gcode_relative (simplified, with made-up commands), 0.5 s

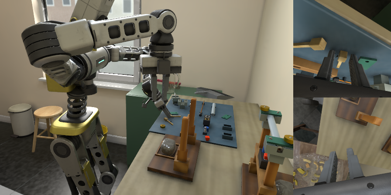R 401 -330 324, 1 0 -100, 95 31 0, 20. L 433 193 26, 57 7 -82, -13 99 0, 29. Base. Camera 432 -915 532, -11 93 -34, 99 12 2

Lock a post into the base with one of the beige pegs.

T1 G91 G1 X1.5 Y3.2 Z-1.0 A0.0 B0.0 C0.8 S20.0
T2 G91 G1 X0.0 Y0.0 Z4.0 A0.0 B0.0 C0.0 S0.0
